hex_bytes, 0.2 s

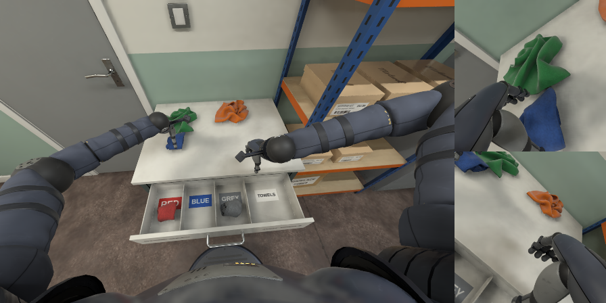R 102 502 346, 1 100 0, -23 0 97, 76, tips 15 1 124, 21 92 125, 4 92 126, -12 93 122, -28 95 107. L -269 561 526, 0 100 0, 33 0 -94, 96, tips 15 12 123, 21 -106 124, 4 -106 125, -13 -107 122, -28 -104 102. Base. Head -5 52. Camera 1405, 0 79 62, 100 0 0

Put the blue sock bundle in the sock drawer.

8008008008008008003448008008008008008008008008008008008008008008007FB8058B5813808806000800800800800800800800800800800800800800800800800800800800800
